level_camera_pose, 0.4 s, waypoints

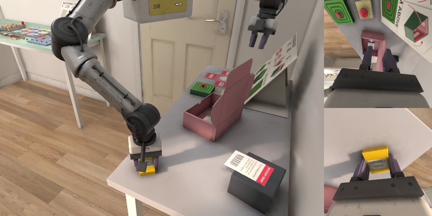R -51 536 500, 0 100 0, -98 0 -18, 48. L 393 278 908, -18 97 -19, 74 0 -68, 29. Base. Camera 1352, 0 54 84, 100 0 0
R487634375500600500402500482048 L598569477482597481574500432029 B500500500

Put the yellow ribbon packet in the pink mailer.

R494621381500600500400500495044
